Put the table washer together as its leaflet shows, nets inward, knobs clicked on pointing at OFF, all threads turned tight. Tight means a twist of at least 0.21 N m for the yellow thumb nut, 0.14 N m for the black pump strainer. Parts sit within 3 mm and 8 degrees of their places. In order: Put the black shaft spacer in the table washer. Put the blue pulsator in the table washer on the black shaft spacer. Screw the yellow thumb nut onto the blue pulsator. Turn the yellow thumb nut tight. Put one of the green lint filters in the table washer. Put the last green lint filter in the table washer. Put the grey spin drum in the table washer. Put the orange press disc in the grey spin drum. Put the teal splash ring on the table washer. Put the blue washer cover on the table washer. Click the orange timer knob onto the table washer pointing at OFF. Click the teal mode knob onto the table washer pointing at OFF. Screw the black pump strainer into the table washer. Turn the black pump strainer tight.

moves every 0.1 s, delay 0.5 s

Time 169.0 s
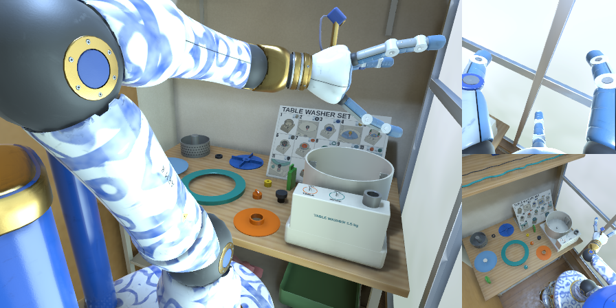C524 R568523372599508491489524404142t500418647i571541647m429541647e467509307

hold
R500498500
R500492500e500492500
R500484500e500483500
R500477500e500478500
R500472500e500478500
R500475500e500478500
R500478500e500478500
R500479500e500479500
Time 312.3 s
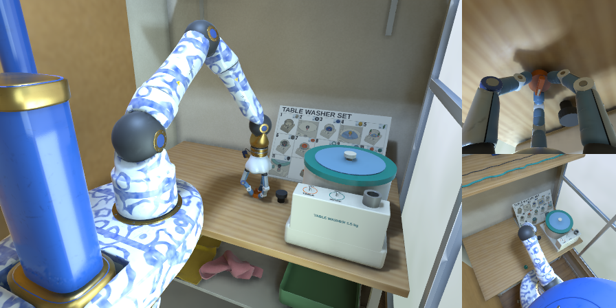C524 R524640483499600499600501496026t500480645i518512646m482510646e480511466

R506468491501452483500
R507471491497452483500
R507472492493452484500
R508472493490452486500
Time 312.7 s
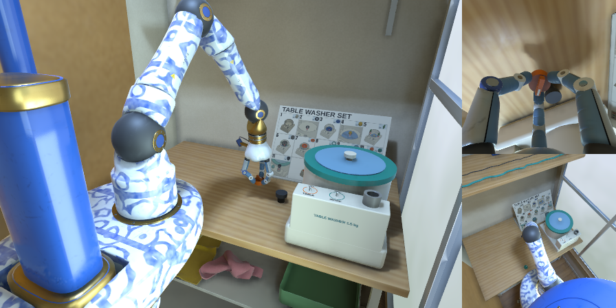C524 R526625481509599509596488525026t500480645i518512646m482510646e477498456

R508472492487452489500
R508472493484452493500
R508472494482452498500
R509474494481454503500
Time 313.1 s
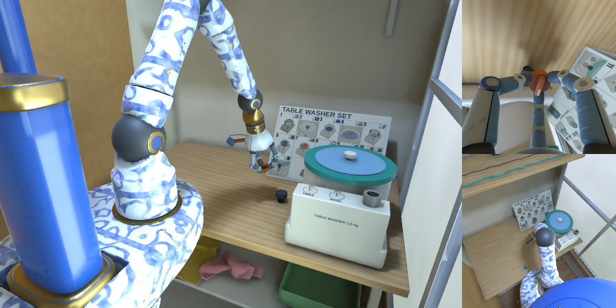C524 R528611478522595522552470580026t500480645i518512646m482510646e477486437

R509476494482458508500e512505503
R507481496485466510500e514508508
R504488498490476508500t500537474i456472454m544476456
R502493499494487505500
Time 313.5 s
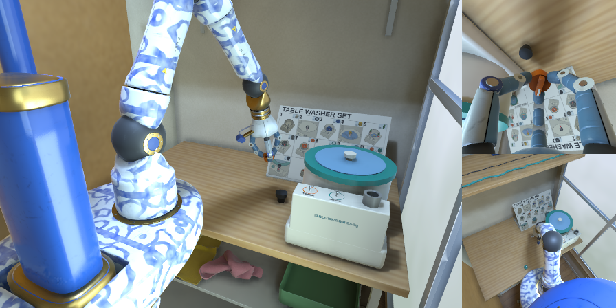C524 R532599475520596519483485597026t500480645i518512646m482510646e475481427

hold
R500500500499499501500
hold
hold
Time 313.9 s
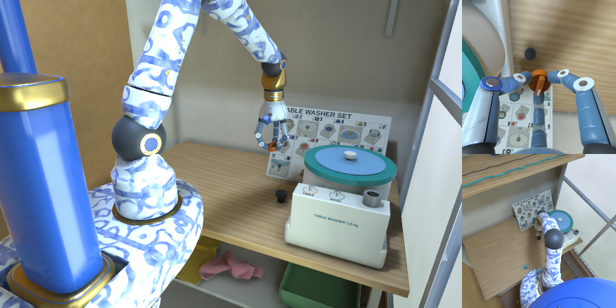C524 R534590472502600502434500575026t500480645i518512646m482510646e479482426

B499499500
B495494500
B488488500
B482482500
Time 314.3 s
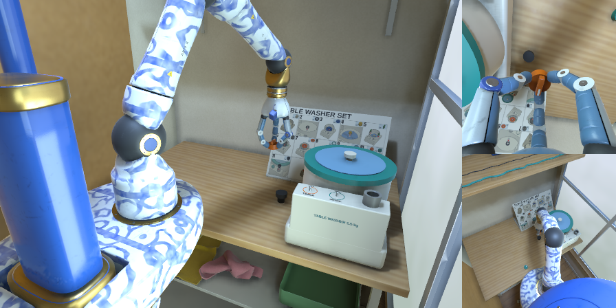C524 R535589472499600499428500569026t500480645i519512646m483511645e482484428

B476477500
B472472500
B469468500
B467466501
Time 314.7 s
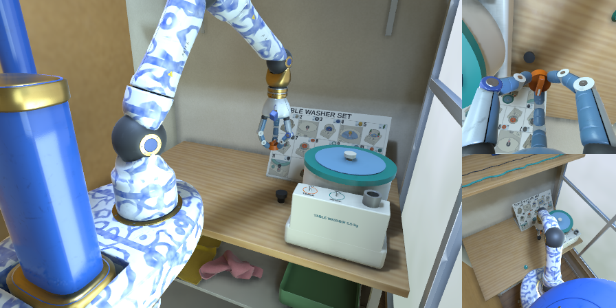C524 R535589471499600499428500569026t500480645i519512646m483511645e482484427

B466465501
B466466500
B468468500
B471471500
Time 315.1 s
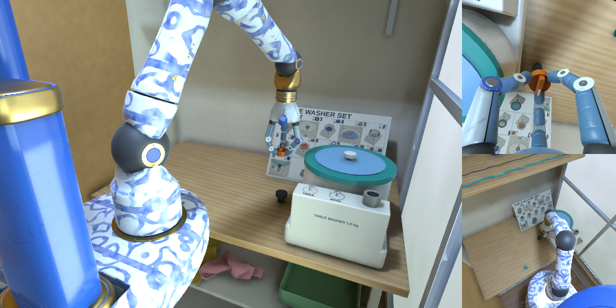C524 R540589456499600499428500569026t500480645i519512646m483511645e486484414

B474474500
B479479500
B485485500
B491491500
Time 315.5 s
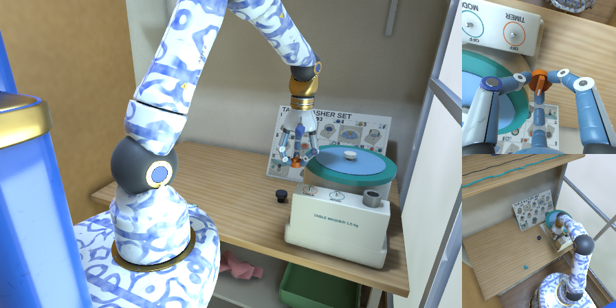C524 R547589437499600499428500569026t500480645i519512646m483511645e493484395

Ri456472453
hold
hold
hold
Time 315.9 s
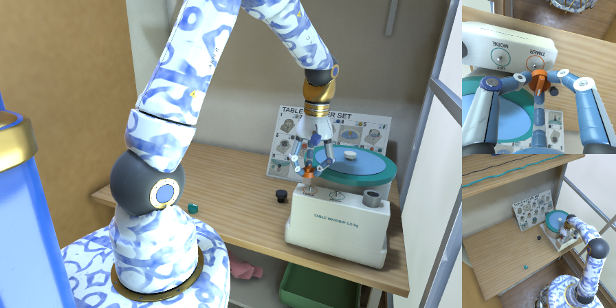C524 R551589423499600499428500569026t500480645i519512646m483511645e498484380

hold
R501506500500500501500
R502512500500500502500
R503516500500500503500
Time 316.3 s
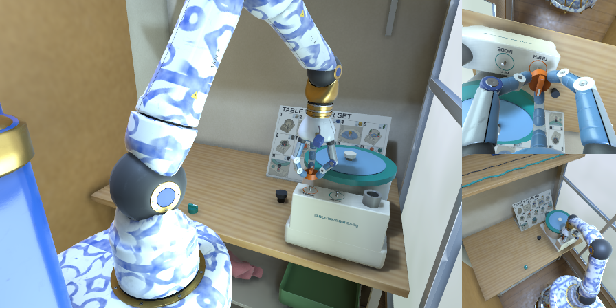C524 R552589422499600499428500569026t500480645i519511646m483511645e499484377

R502515500500499502500
R500513500
R500509500500500500500
hold
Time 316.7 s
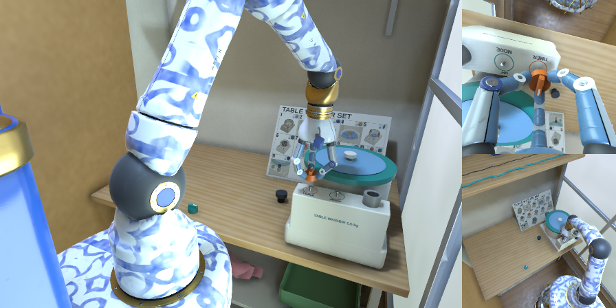C524 R552591422498600499428499569026t500480645i519511646m483511645e500484378

R500501500
hold
Rm543475458
R500500500
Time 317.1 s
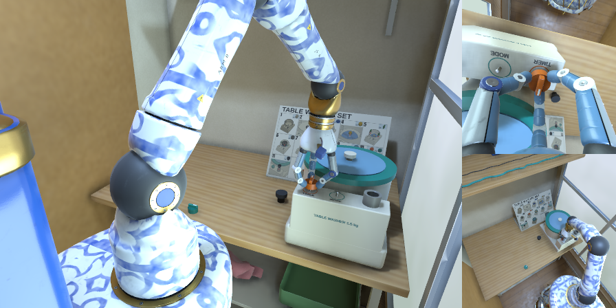C524 R553597422495600499428498569026t500480645i519511646m483511645e504487380

R500504500
R500508500
R500511500
R500514500
R501516500500500501500
R500518500t500536474i455476457m543475458
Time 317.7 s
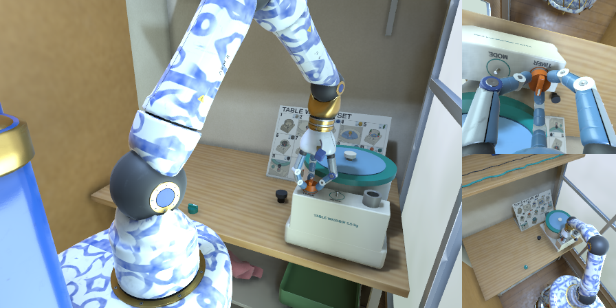C524 R553598422495600499428498569026t500480645i519511646m483511645e504487380

R500518500
R499517501499500501500
R499517501
hold
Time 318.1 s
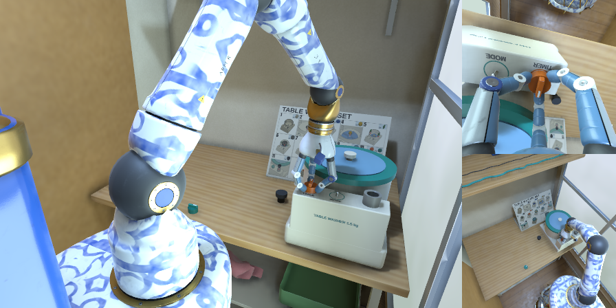C524 R553600422496600499428498569025t500481645i519510645m483510645e505488381

R499516501
R499512501
R499506500
R499501500
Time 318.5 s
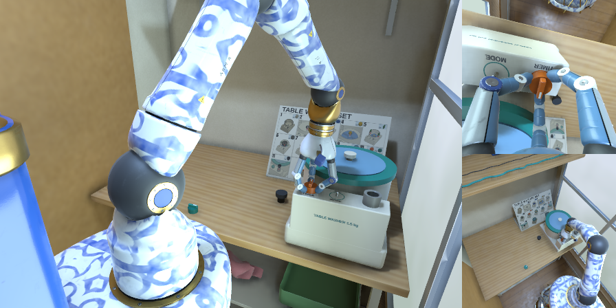C524 R553601422495600499428497569024t500482643i520510645m483511644e506488381

R499496501
R499496501
hold
R499496500
hold
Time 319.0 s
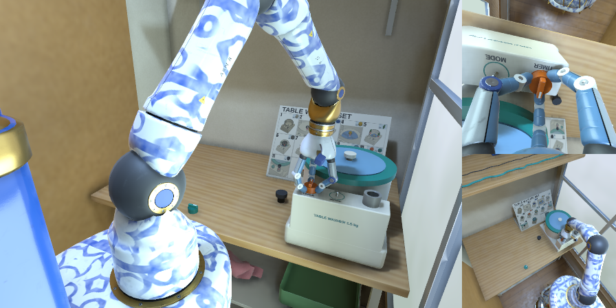C524 R553600422495600499428497569024t500482644i520510645m483511644e506488381

Rt500528483i462479470m536479471
Rt500510495i485492493m514492493
Rt500499500i500500501m500500501
R500497500t500499500i501501500m499500500
Rt500499499i501501499m499501499
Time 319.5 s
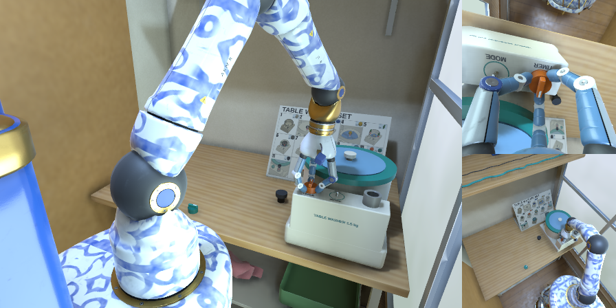C524 R553600422495600499428497569025t500481644i520510646m483511645e506488381

Rt500500499i501501499m499501499
Rt500496500i504502499m496503500
Rt500493501i504504499m494503500
Rt500492502i503503500m494503501
R500496500t500496502
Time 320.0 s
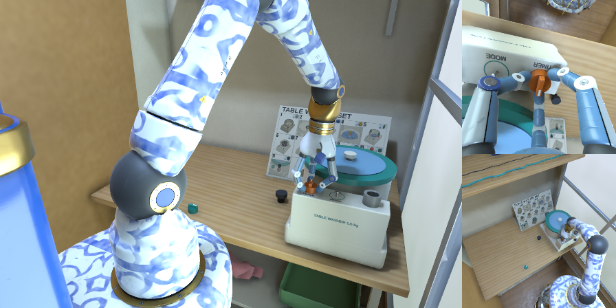C524 R553599422495600499428497569030t500478645i522511647m481511646e505488381

R500489500
R495479501502501498500t500499500i501501500m498501500
R487469504505503495500t500498500
R472474510510507492500i501501500
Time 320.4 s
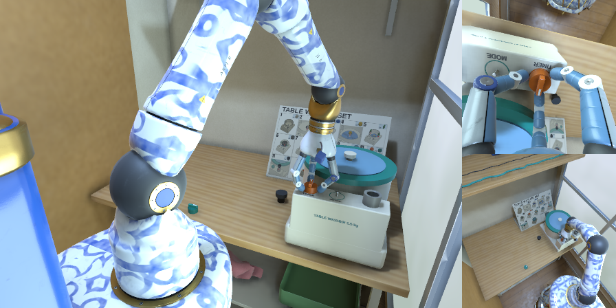C524 R553599422495600499428497569040t500473645i526514646m476514646e505488381

R456492517515511490500
R446510521516514490500
R445520522515514494500
R446525522513514499500
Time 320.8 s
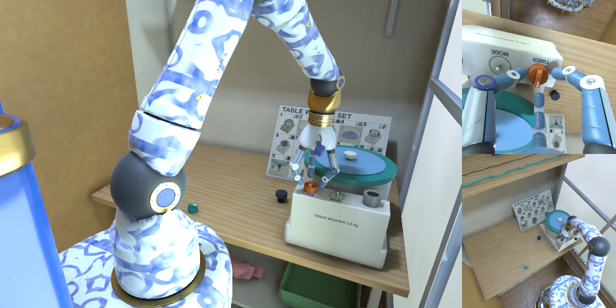C524 R552593422497600501429497570045t500469647i527515646m473516646e503486379

R447527522509513503500
R447528523506513506500
R448529523504513508500
R449529523501513509500
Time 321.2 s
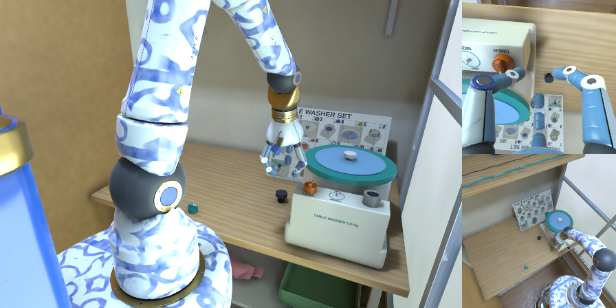C524 R534591430513597520441492580048t500468647i528516646m472516646e487478370

R448529523499513510500
R448528523497513510500
R449528523496513509500
R450528522495512509500
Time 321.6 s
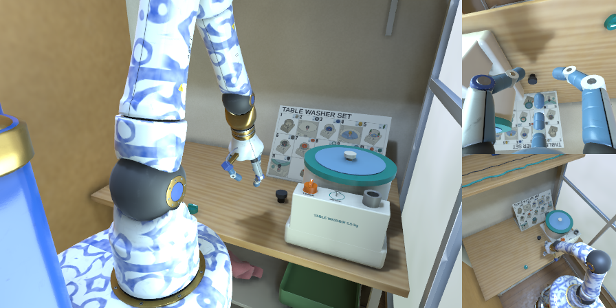C524 R512603440514595528458480588048t500468647i528516646m472516646e481478376

R453526521493511508500
R462521517494509506500
R474514512496507504500
R486507506497504503500
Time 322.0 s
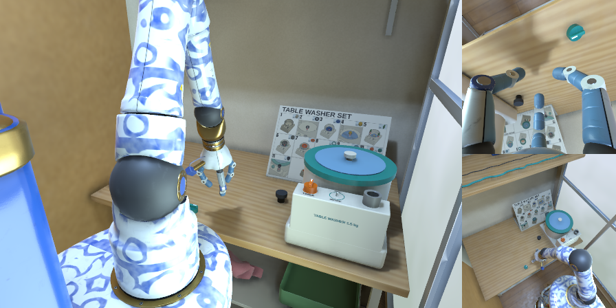C524 R490615449508597523479479595048t500468647i528516646m472516646e475484391

R495502502
hold
hold
hold
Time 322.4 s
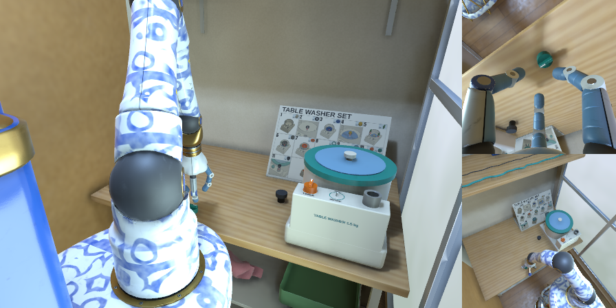C524 R472625457502599514496486599048t500468647i528516646m472516646e466493405

R501506502498501500500
R501512504495502500500
R500519507492503500500e492520520
R500523507491504500500
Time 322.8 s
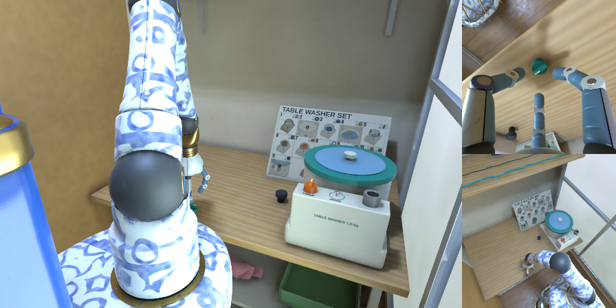C524 R469627458500599512498488599048t500468647i528516646m472516646e464495407

R500522505493503500500
R501519502
R501515500499501500500
R500512500t500503500i498499500m502499500
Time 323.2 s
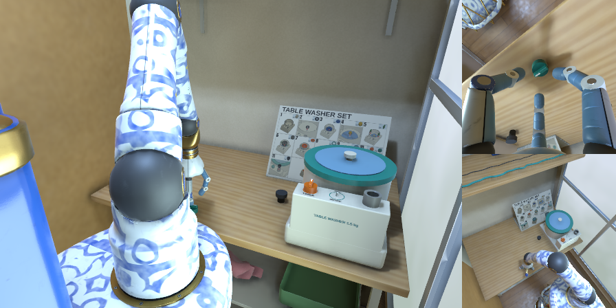C524 R470630459500600507500493600048t500468647i528516646m472516646e464497410

Rt500505500i496498500m503498500
R500502500t500505500m503498500
Rt500505500i496498500m503498500
Rt500505500i496498500m503498500
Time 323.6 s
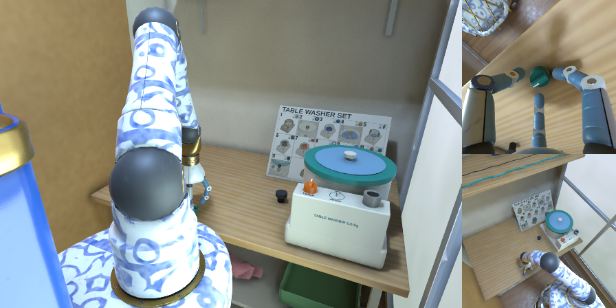C524 R470639461501600499504501600048t500468647i528516646m472516646e462506418

Rt500505500i496498500m503498500
Rt500505500i496498500m503498500
Rt500505500i496498500m503498500
Rt500501500i501500500m504498500
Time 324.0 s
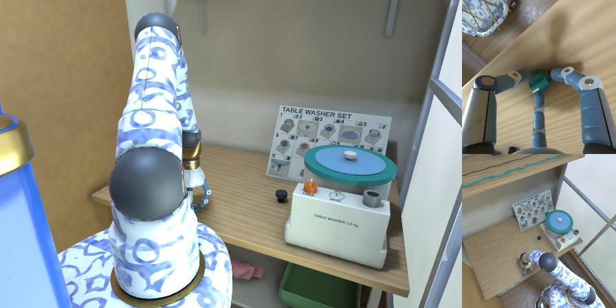C524 R470641461501600498504501600040t500473647i525514646m475515646e462508420

R500499500t500510496i488493495m512493495
R500492500t500525486i469482479m530482480
R502482499501499500500t500536476i458476463m540476465
R510469494505495499500t500529481i464479471m535480473
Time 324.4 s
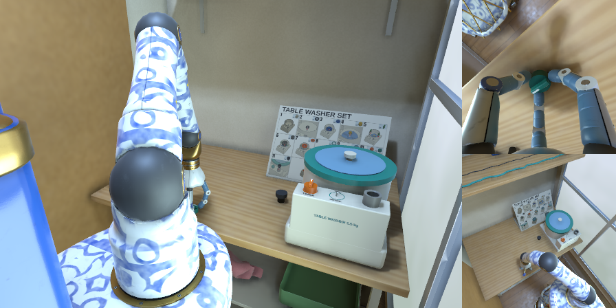C524 R470641461501600499504501600032t500478647i521512647m478513646e462508420

R521460489509491498500t500527483i465480473m534481475
R534457482512485496500
R545460477513480493500t500530481i461478468m538478469
R551464475512478490500t500533477i458476462m541476464
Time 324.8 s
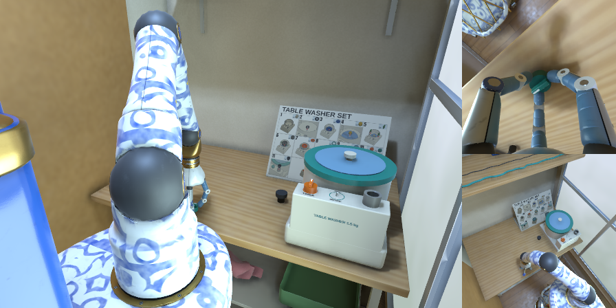C524 R470639461501600499504501600027t500481646i520511646m480511646e462508419

R553466474509478489500t500536473i455475456m543475458
R553468474506478487500
R555469474503478486500t500535474
R555469474500478486500m544475458
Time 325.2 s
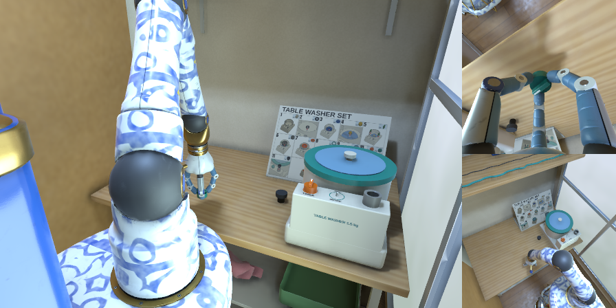C524 R480623456503599513487487598026t500482645i519511646m480512645e468494406

R555469474497479486500
R555469474495479487500
R555470475492478489500
R557471474489478491500
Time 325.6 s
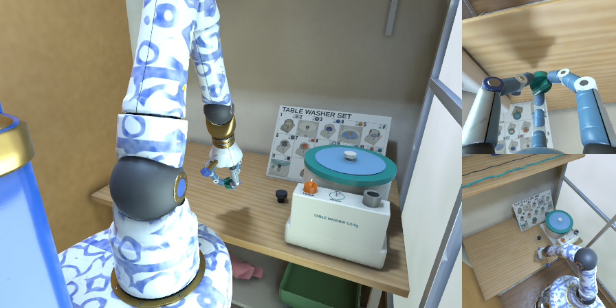C524 R503609445512595529453480586025t500483644i519512645m480512645e479482387

R557473474487478494500
R559477474486477498500
R560483474484476503500e531510508
R559494476483477508500e545518515
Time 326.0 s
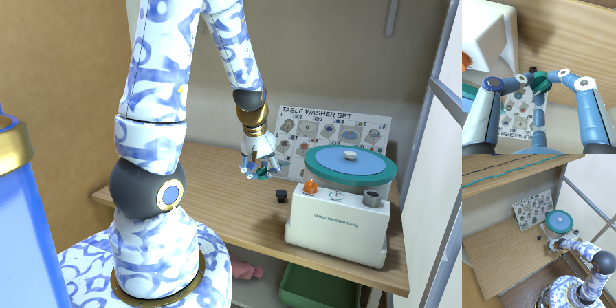C524 R526595434519594530426494567025t500483644i519512645m480512645e483477370

R552505479483479511500
R536514485488486509500
R517517492494493504500
R504511498498498501500t500532478i456476459m543476461
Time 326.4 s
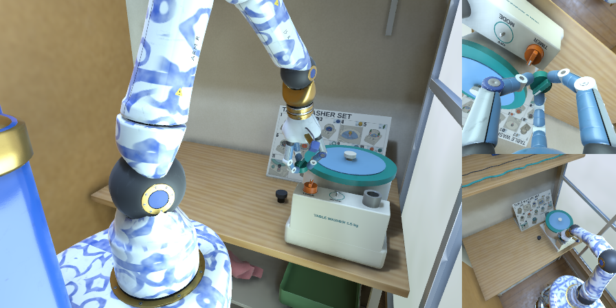C524 R550585423515597519408507538025t500483644i519512645m480512645e489477365

Rt500528483i460479467m539479469
Rt500524486i464481473m535481474
R499500500500500499500
hold
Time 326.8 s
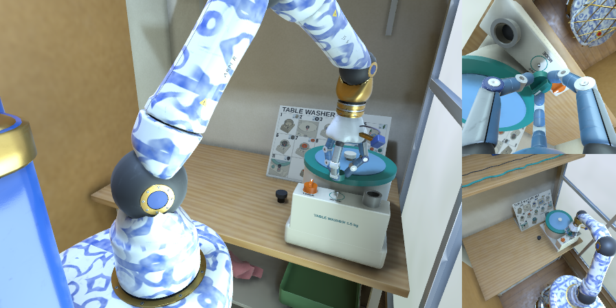C524 R568588415498600501401498513025t500483644i519511645m480512645e508486371

hold
R501506500500502501500
R502512500500504502500
R502516500500505503500
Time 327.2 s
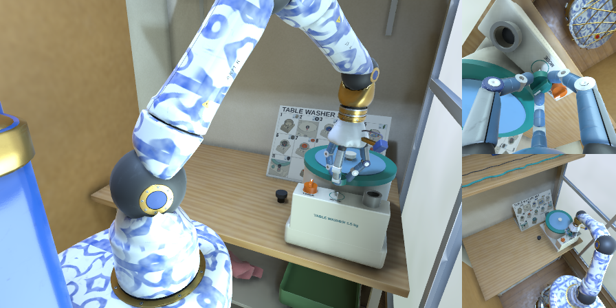C524 R568590414498600500401498512026t500482645i519512646m480512645e511488372

R501515499500504502500
R500512499500503501500
R500508500
hold
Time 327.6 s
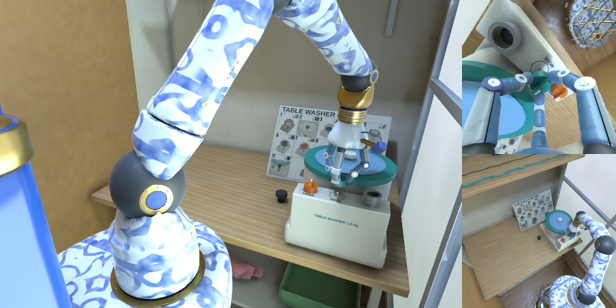C524 R568591414498600500401498513026t500482645i519512646m480512645e511488373

R500502500t500524486i463481472m536482473
hold
R500500500
R500500500
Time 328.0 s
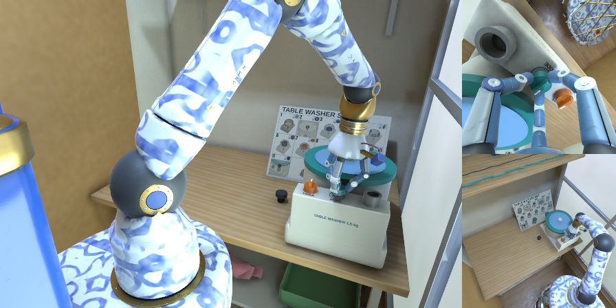C524 R569597414495600500402495519026t500482645i519512646m480512645e515491374

R500503500
R500508500
R500511500
R500514500t500526485i461480469m537480471
R500516500t500529482i458479464m540479466
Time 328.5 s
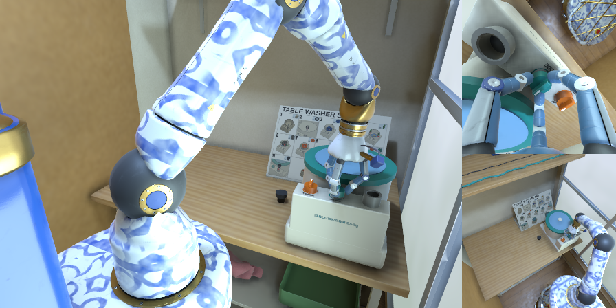C524 R569598414495600500402495519026t500482645i519512646m481512645e515491374

R500518500t500533476i458475461m541475462
Rt500534475i456475459m542474460
hold
R499517500i457475460
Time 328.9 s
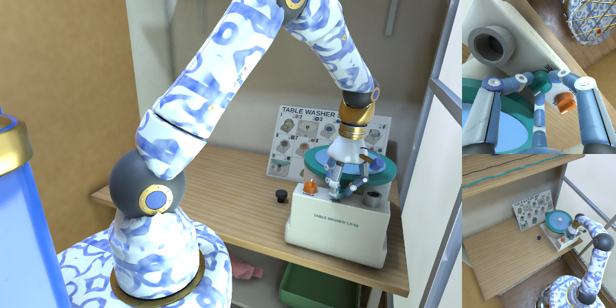C524 R569600414495600500402495519025t500483645i519511645m481512645e516492375

hold
R499516500
R499511500
R499506500
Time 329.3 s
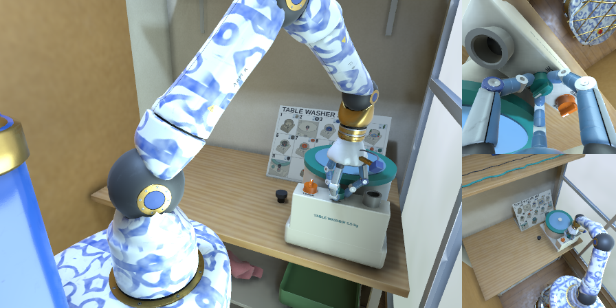C524 R569601414496600500402496519024t500484643i519511644m481512644e516492375

R499501500
R499496500
R500496500
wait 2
Rt500519489i473485483m526485484
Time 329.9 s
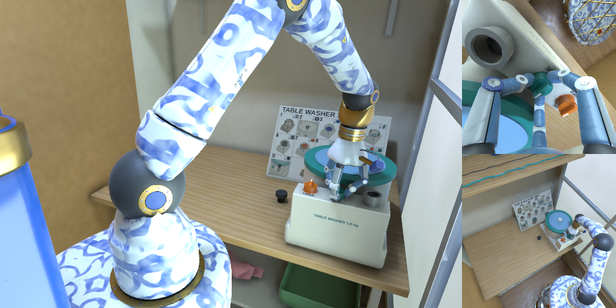C524 R569601414496600500402496519024t500484643i519511644m481512644e516492375

Rt500500499i499500500m501500500
Rt500499500i501500500m499500500
Rt500499500i501500500m499500500
Rt500499499i500500499m500500499
Rt500499499i501500499m499500499
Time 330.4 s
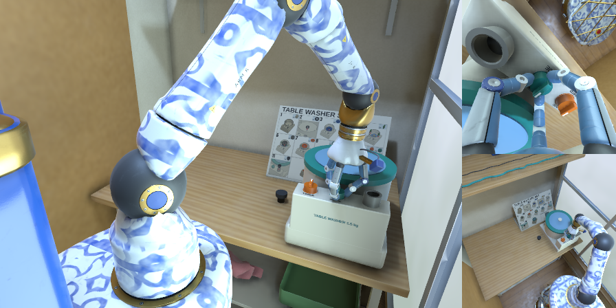C524 R569600414495600500402495519024t500484644i519511645m481512645e516492375

Rt500492501i504502500m496502500
Rt500490502i505503500m494503500
Ri504503501m495502501
Ri501501501m498501501
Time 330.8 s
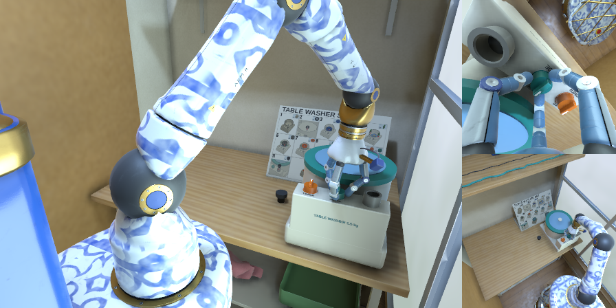C524 R569600414495600500402495519031t500480644i522513646m478513646e516492375

Rt500498501
Rm500499501
hold
hold
hold
